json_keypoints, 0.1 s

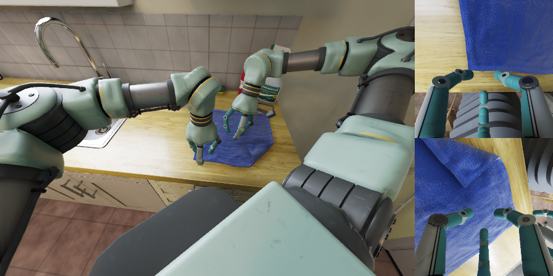R 339 -347 64, -12 35 -93, 22 92 32, 44, tips 0 -30 146, 25 15 146, -25 15 146. L 333 -192 54, -3 2 -100, -19 -98 -2, 44, tips 0 30 147, 26 -15 147, -26 -15 146. Camera 90 -48 452, 55 -37 -75, -56 -83 0
{"right": {"points": [354.1, -389.1, 175.7, 332.0, -375.9, 54.2, 346.2, -317.5, 74.6], "thumb": [0.0, -30.2, 146.3], "index": [25.4, 15.2, 146.3], "middle": [-25.4, 15.2, 146.3]}, "left": {"points": [336.7, -194.8, 174.3, 327.2, -223.4, 53.8, 339.4, -160.5, 54.9], "thumb": [0.0, 29.8, 146.8], "index": [26.2, -15.0, 146.8], "middle": [-26.0, -15.2, 146.1]}}

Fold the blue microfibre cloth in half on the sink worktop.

{"right": {"points": [351.0, -390.7, 154.9, 328.8, -377.7, 33.4, 342.8, -318.7, 54.0], "thumb": [0.0, -30.1, 146.0], "index": [25.6, 15.4, 146.4], "middle": [-25.6, 15.5, 146.4]}, "left": {"points": [336.2, -195.8, 172.7, 326.5, -224.5, 52.3, 338.7, -162.0, 53.3], "thumb": [0.0, 30.4, 146.0], "index": [26.0, -15.0, 146.2], "middle": [-26.3, -15.4, 146.2]}}
